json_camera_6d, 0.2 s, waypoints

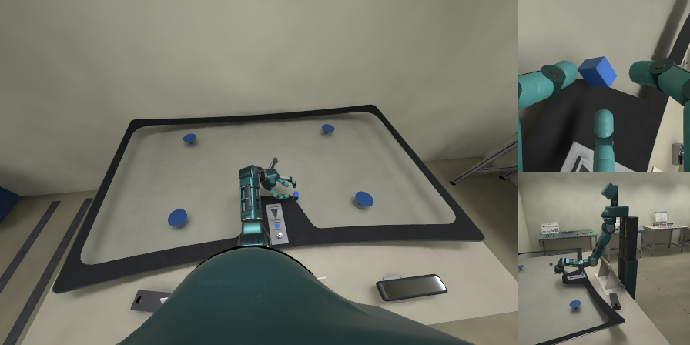R 140 76 814, 82 42 39, 18 44 -88, 50, tips 0 -34 153, 29 17 153, -29 17 153. Base. Camera 791, 0 -61 -79
{"arm": {"position": [0.140, 0.076, 0.814], "rotation": [0.542, -0.791, -0.284, 0.184, 0.442, -0.878], "gripper": 0.050, "thumb": [0.000, -0.034, 0.153], "index": [0.029, 0.017, 0.153], "middle": [-0.029, 0.017, 0.153]}, "base": [0.000, 0.000, 0.000]}

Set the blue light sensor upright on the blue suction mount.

{"arm": {"position": [0.145, 0.074, 0.813], "rotation": [0.688, -0.698, -0.200, 0.262, 0.496, -0.828], "gripper": 0.050, "thumb": [0.000, -0.034, 0.153], "index": [0.029, 0.017, 0.153], "middle": [-0.029, 0.016, 0.153]}, "base": [0.000, 0.000, 0.000]}
